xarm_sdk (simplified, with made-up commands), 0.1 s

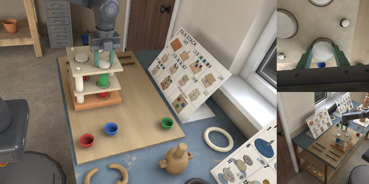R 494 107 226, 0 0 -100, 99 17 0, 49. Base. Camera 386 -615 724, 27 70 -66, 96 -25 13
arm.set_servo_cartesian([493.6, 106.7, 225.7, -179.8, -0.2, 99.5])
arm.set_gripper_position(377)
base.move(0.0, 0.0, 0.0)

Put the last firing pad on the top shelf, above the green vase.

arm.set_servo_cartesian([494.2, 106.7, 225.3, -179.8, -0.2, 99.5])
arm.set_gripper_position(485)
base.move(-0.1, 0.0, 0.0)
